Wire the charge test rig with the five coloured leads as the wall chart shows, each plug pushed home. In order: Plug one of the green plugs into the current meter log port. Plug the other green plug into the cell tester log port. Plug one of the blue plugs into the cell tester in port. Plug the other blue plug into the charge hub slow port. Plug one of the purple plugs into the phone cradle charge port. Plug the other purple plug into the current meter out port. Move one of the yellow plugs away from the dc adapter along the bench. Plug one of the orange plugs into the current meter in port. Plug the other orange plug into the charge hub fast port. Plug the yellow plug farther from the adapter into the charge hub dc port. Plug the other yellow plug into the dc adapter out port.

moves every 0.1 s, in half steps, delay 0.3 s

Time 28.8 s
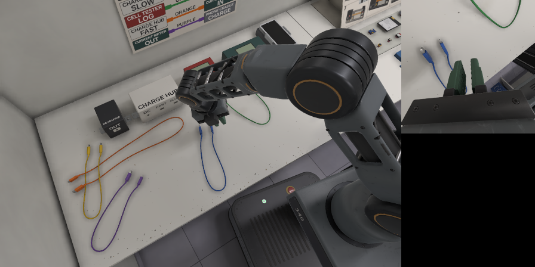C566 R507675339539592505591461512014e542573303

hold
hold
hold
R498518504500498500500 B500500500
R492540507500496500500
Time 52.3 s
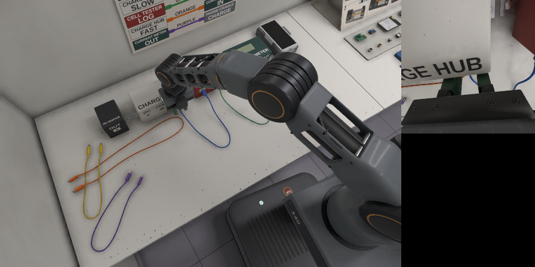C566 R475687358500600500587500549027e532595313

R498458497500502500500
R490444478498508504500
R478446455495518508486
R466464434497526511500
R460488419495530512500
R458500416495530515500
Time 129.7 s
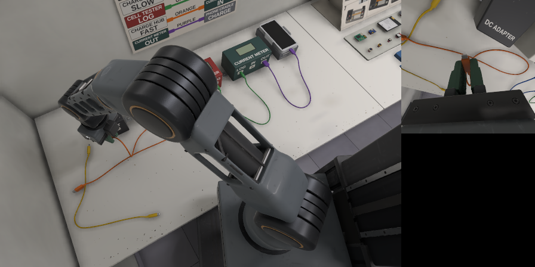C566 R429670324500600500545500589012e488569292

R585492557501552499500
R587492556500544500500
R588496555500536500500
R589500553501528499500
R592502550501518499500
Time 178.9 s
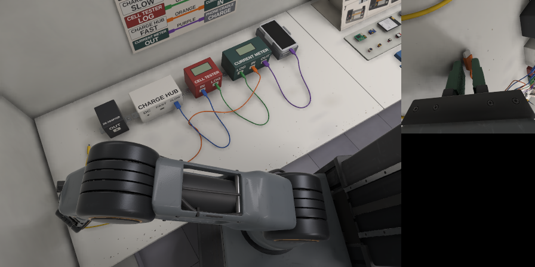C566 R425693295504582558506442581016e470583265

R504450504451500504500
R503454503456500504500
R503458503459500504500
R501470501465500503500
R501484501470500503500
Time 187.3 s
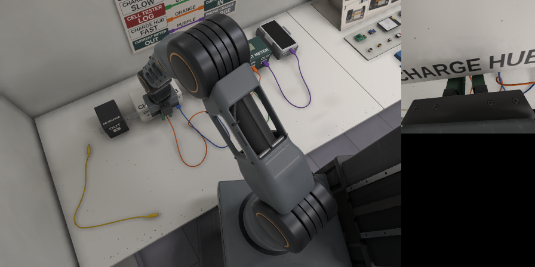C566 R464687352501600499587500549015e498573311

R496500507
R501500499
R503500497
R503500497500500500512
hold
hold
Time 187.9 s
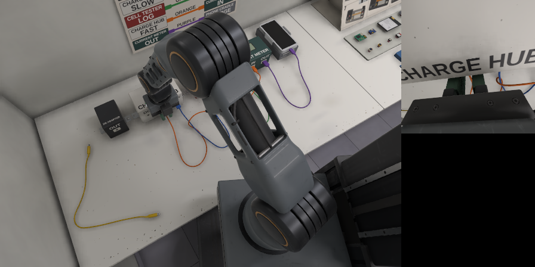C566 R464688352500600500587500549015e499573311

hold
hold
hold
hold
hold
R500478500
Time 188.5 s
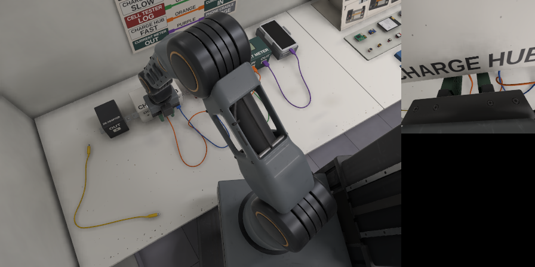C566 R464688352500600500587500549027e499573311

R498454496500502500500
R498444472500518500500
R495446445500536500492
R491466420500550500500
R489488401500562500500
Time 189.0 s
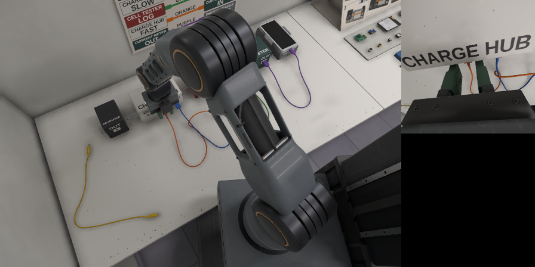C566 R464681351500600500589500546027e500570309

R490500394500566500500
R490500394500568500500
R490500394500568500500
R488502393500568500500
R488502393500568500500
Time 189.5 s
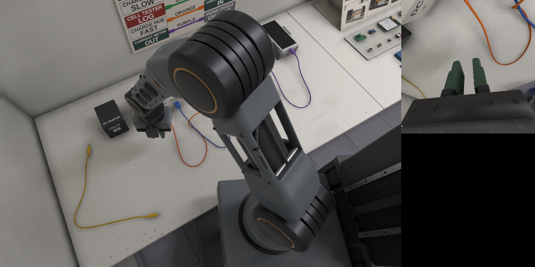C566 R462675326500600500600500494019e502559295

R488500393497570500500
R488500393499570501500
R488500396500568500500
R488502396500566500500
R489500401500562500500
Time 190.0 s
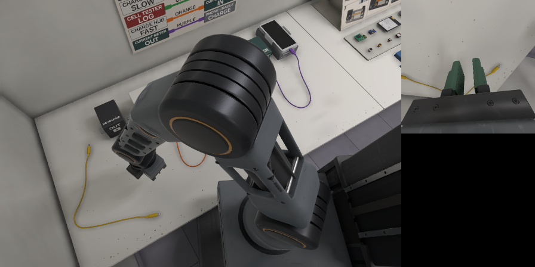C566 R459675296500600500576500434019e501555280

R491500423499550501500
R493500448499536501500
R496500475
R498500493499504499500
hold
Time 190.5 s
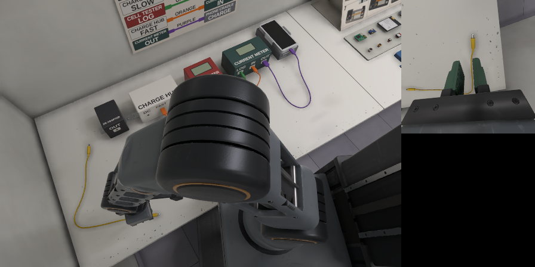C566 R456675271500600501530501405019e500553268

hold
R500520500500502500500
R500544500
R500566500500504500500
R501576501499506501500
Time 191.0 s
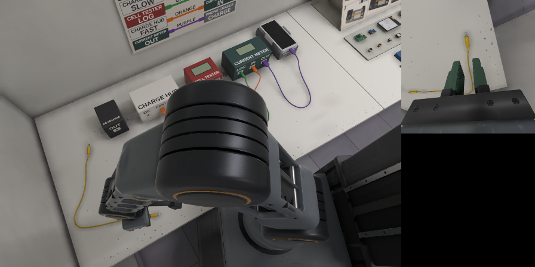C566 R456676269500600500525500403019e500553266

R503564500
R501546501500502500500
R500534500
R500526500
R500514500
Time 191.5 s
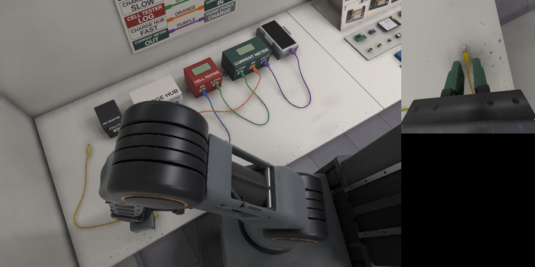C566 R456694269500600500521500402019e484565268

hold
R500506500500500500481
hold
hold
R501506499
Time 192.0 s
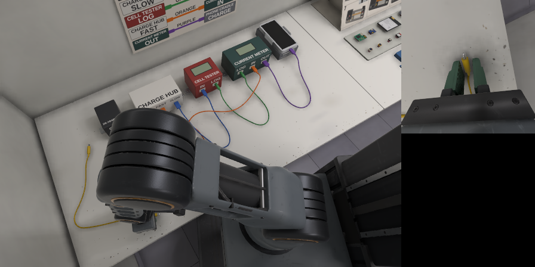C566 R456697269500600500521500402019e482567268

hold
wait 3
R500484503500498500504
R499460507500494500500
R494432519500486500500
R490418532500474497500
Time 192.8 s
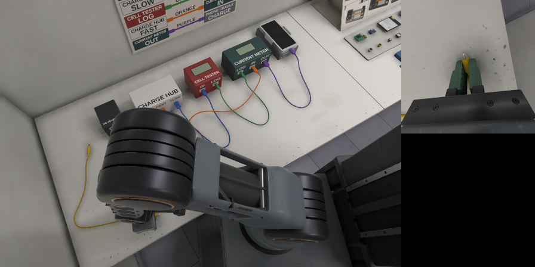C566 R456697269499600500521500402009e482567268

R488428540500466497500
R486448546500460500500
R482470559500448500500
R479484572500436500500
R476496581500428500500
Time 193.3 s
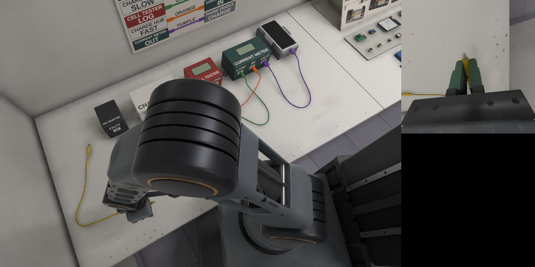C566 R454680276500600500539500408009e495557270

R478500582500424500500
R478500582500424500500
R476500581500424500500
R476502581501424501500
R476502581501424501500
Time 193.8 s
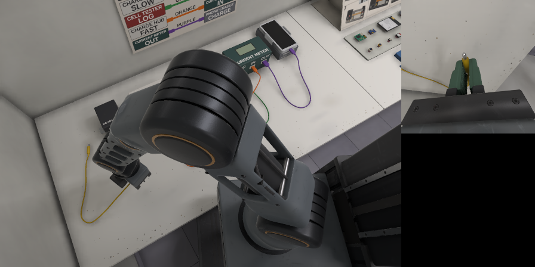C566 R449676295500600499585500447009e496558279

R476500581500424500500
R478500579500426500500
R482500565500440500500
R487500547500458500500
R493500523500476500500
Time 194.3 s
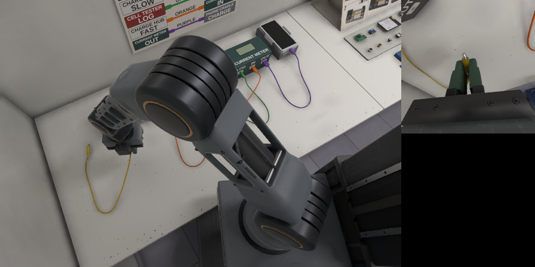C566 R442676318500600500599500516009e492564290

R497500506
hold
hold
R512508508501500501490
R524514518
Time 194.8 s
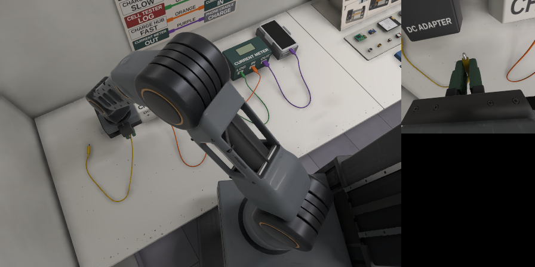C566 R439676329500600499587500549009e490568295

R537520530
R547528537
R549530538
R542528534
R530526527
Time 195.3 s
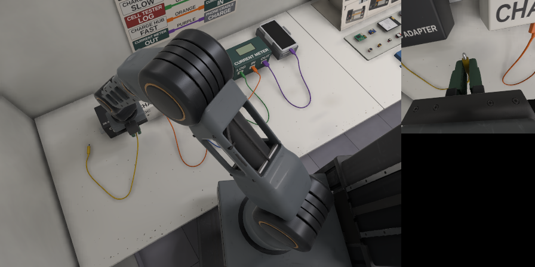C566 R444678333500600500587500549009e492568298

R518526519
R508518515
R501510514
R496504513
R494502513
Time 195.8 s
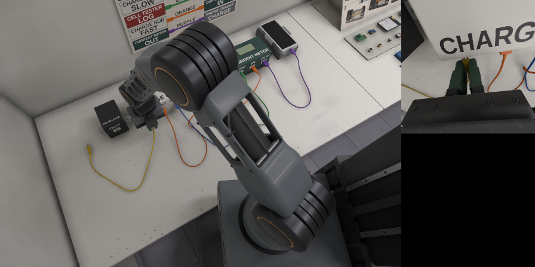C566 R454686341500600500587500549009e494572305

R492500512
R493500510
R493500510500500500500
hold
hold
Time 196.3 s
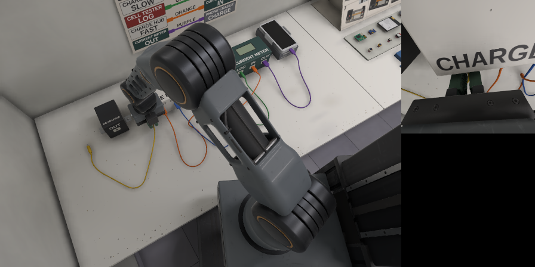C566 R453688344500600500587500549009e493574307

R493502510
R489502515
R490502518
R488502519
R488502519
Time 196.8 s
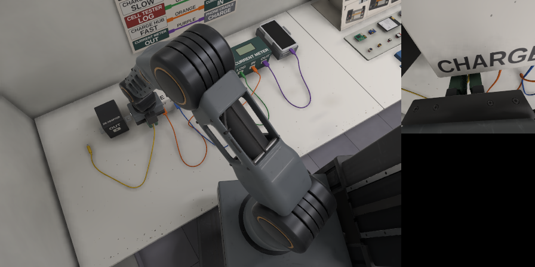C566 R453688345501600499587500549009e493575307

hold
hold
R496502504
R500502497
R501500496
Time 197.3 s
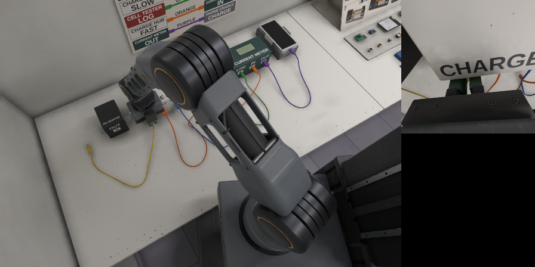C566 R452688346501600499587500549009e493575308

R501500496500500500513
hold
hold
hold
hold
hold
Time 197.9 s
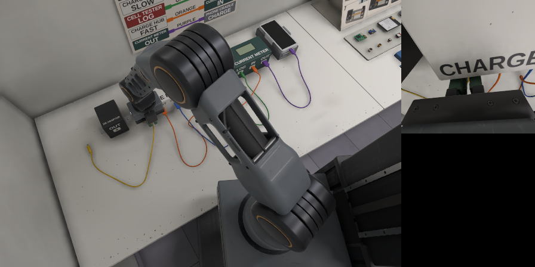C566 R452688346500600500587500549009e493575307

hold
hold
R500480500
R496458499
R480442490
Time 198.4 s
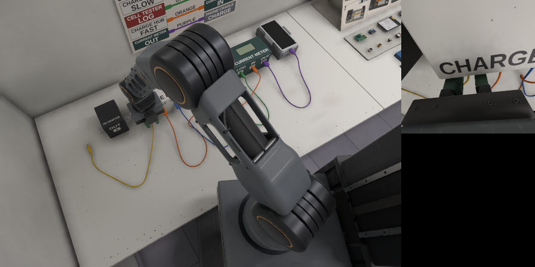C566 R452688345500600500587500549022e493574307

R456440477500500500497
R431462466
R415488457
R410500454500498500500
R408502453
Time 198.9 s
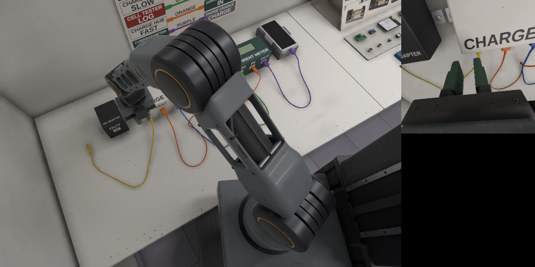C566 R446675342500600500587500549022e494569302

R411500453
R411500453
R412500454500498500500
R415500457
R436500467
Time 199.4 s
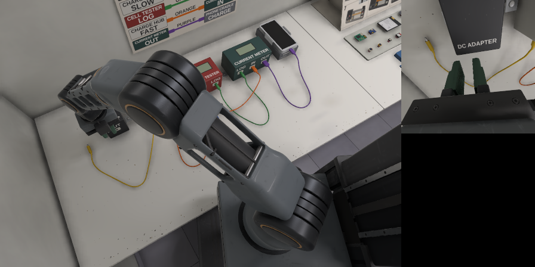C566 R421675328500600500587500550019e483576296

R456500477
R480500490
R494502497
hold
hold
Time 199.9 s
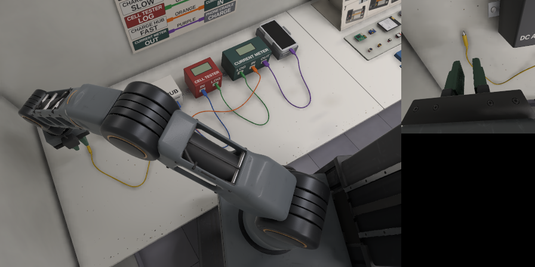C566 R403674319501600500586499550019e473587291

R500518500
R499542501
R497564503500498500500
R500576503
R501566501
R500548500
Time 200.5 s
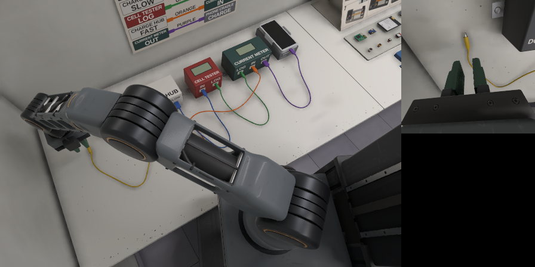C566 R403679319500600500586500550019e472590291

R500534500
R500526500
R500514500
R500504500
R500504500500500500482
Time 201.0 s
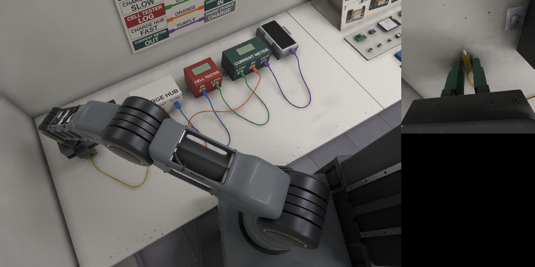C566 R403695319501600500586499551019e469600293

hold
hold
hold
hold
hold
hold
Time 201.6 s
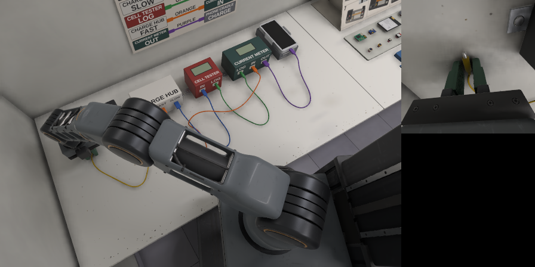C566 R402696319500600500586500551012e468601293

hold
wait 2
R503486500500500500504
R506464500
R508434497500502500500
R517418493499504499500
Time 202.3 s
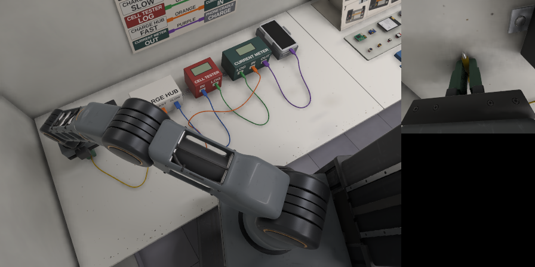C566 R402696319500600500586500551009e468601293

R532422488499504499500
R546438482
R546464482500502500500
R536490487
R519502493
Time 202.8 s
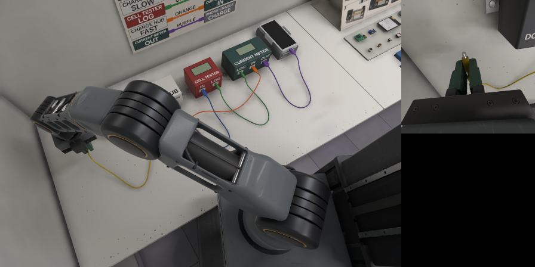C566 R408678318500600500587500549009e474586291

R505500497
hold
R500500500
R503502503500500500490
R518510513
R534520525
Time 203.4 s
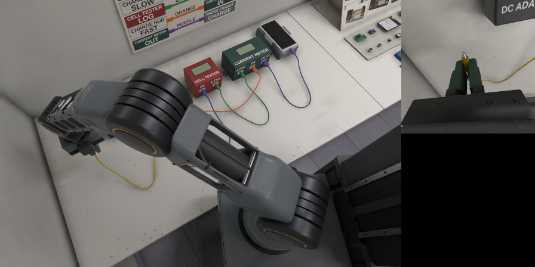C566 R414675315500600500587500548009e479577289

R549528538
R556534545
R548534540
R534532531
R518526522
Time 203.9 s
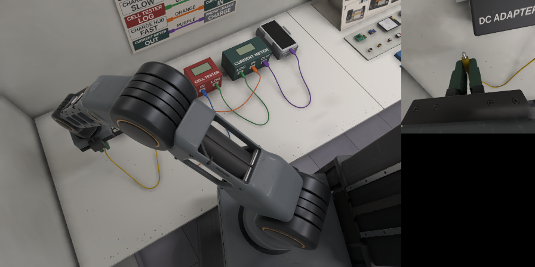C566 R421679320500600500587501549009e481577292

R505518518
R498508514
R495502512
R492500512
R492500512
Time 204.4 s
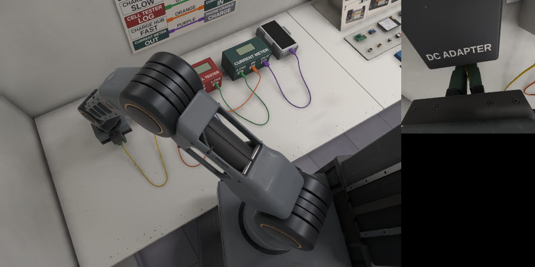C566 R429687329500600500587500549009e482579298

R493500510
hold
hold
R493500510
R489500515
